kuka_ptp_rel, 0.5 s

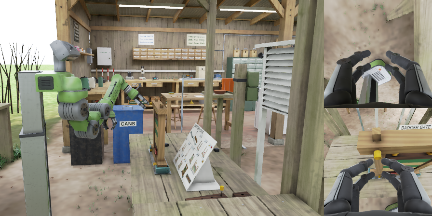R joints -53 40 62 26 90 127 -87, 583 172 1064, 72 -21 -66, -28 -96 0, 17, tips 18 -18 146, 18 16 147, -18 16 147, -18 -16 147. L joints 52 28 61 15 129 139 -139, 414 620 802, -2 -7 -100, 82 -57 2, 34, tips 18 25 147, 18 -25 147, -18 -25 147, -18 25 146. Torso joints 543. Base. Camera -2 -1519 1364, 38 91 -18, 92 -38 1

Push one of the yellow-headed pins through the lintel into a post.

R: GRIP(0.0)
R: SET_thumb({thumb_x 0.0, thumb_y 8.4, thumb_z 0.8})
R: SET_index({index_x 0.0, index_y -8.6, index_z 0.2})
R: SET_middle({middle_x 0.0, middle_y -8.2, middle_z 0.1})
R: SET_ring({ring_x 0.0, ring_y 8.9, ring_z 0.2})
L: GRIP(34.1)
